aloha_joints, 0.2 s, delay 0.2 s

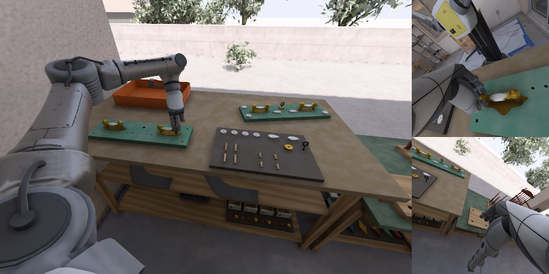R joints 16 136 -14 127 110 -36 35, 502 -451 254, 0 0 -100, 100 0 0, 104, tips 9 -10 133, 25 112 135, 7 113 135, -11 113 131. L joints 78 74 -77 75 133 -102 -115, 582 452 65, 1 -1 -100, 70 72 0, 12, tips 16 -36 134, 25 -64 135, 7 -63 135, -11 -46 60. Torso joints 571. Base. Head 29 39. Camera 130 43 481, 68 38 -63, 49 -87 0
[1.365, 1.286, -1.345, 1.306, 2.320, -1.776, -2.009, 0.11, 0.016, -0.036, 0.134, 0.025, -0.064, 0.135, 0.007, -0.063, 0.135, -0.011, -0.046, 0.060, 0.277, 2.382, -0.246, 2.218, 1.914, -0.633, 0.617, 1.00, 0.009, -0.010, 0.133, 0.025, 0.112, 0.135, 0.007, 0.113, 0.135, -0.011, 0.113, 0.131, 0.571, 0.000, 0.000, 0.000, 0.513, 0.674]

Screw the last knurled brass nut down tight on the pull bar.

[1.372, 1.251, -1.341, 1.301, 2.268, -1.859, -2.107, 0.00, 0.016, -0.051, 0.130, 0.025, -0.058, 0.132, 0.007, -0.057, 0.133, -0.011, -0.046, 0.060, 0.280, 2.382, -0.249, 2.218, 1.916, -0.633, 0.616, 1.00, 0.009, -0.010, 0.133, 0.025, 0.112, 0.135, 0.007, 0.113, 0.135, -0.011, 0.113, 0.131, 0.571, 0.000, 0.000, 0.000, 0.511, 0.675]
